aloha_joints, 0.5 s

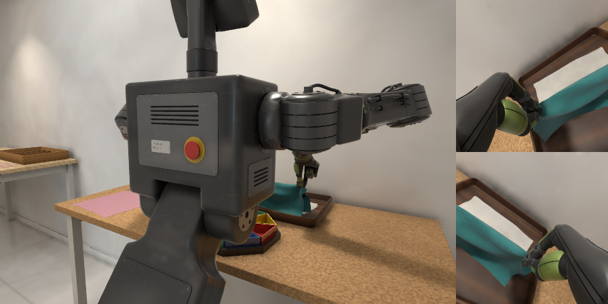R joints 98 31 -112 110 -134 65 -84, 520 -72 124, 8 6 -99, 100 1 8, 0, tips 13 51 120, 22 43 123, 6 58 125, -10 43 56, -22 42 51. L joints 47 30 -45 110 27 -89 50, 533 121 127, 7 -8 -99, -100 1 -7, 0, tips 17 -37 123, 22 -44 124, 6 -46 125, -10 -43 56, -22 -41 51. Torso joints 413. Base. Camera -445 -352 386, 84 52 -14, 52 -85 1
[0.813, 0.518, -0.780, 1.923, 0.471, -1.557, 0.880, 0.00, 0.017, -0.037, 0.123, 0.022, -0.044, 0.124, 0.006, -0.046, 0.125, -0.010, -0.043, 0.056, -0.022, -0.041, 0.051, 1.716, 0.540, -1.954, 1.927, -2.346, 1.137, -1.468, 0.00, 0.013, 0.051, 0.120, 0.022, 0.043, 0.123, 0.006, 0.058, 0.125, -0.010, 0.043, 0.056, -0.022, 0.042, 0.051, 0.413, 0.000, 0.000, 0.000]

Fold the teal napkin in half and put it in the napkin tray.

[0.813, 0.490, -0.796, 1.806, 0.433, -1.452, 0.845, 0.00, 0.020, -0.068, 0.108, 0.018, -0.031, 0.116, 0.004, -0.030, 0.114, -0.010, -0.043, 0.055, -0.021, -0.041, 0.051, 1.668, 0.506, -1.953, 1.788, -2.371, 1.062, -1.521, 0.00, 0.020, 0.074, 0.106, 0.018, 0.031, 0.116, 0.006, 0.043, 0.117, -0.011, 0.043, 0.056, -0.022, 0.042, 0.051, 0.413, 0.000, 0.000, 0.000]
